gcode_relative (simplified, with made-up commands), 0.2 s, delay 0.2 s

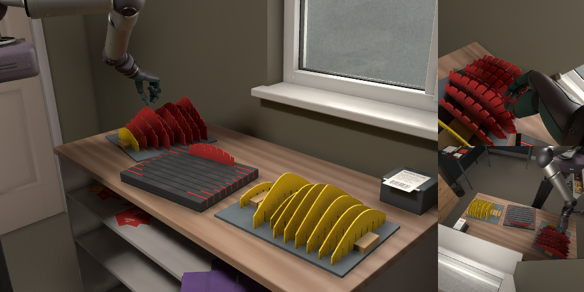R 603 140 172, 12 1 -99, 99 7 12, 9, tips 15 35 124, 24 59 125, 6 58 125, -10 40 66, -21 39 59. Base. Camera -289 -1271 632, 61 70 -37, 75 -66 -4

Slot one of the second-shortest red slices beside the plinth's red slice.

G91 G1 X0.0 Y-0.5 Z0.1 A0.0 B0.0 C0.0 S8.5
M100 (base) 0.0 20.0 0.0
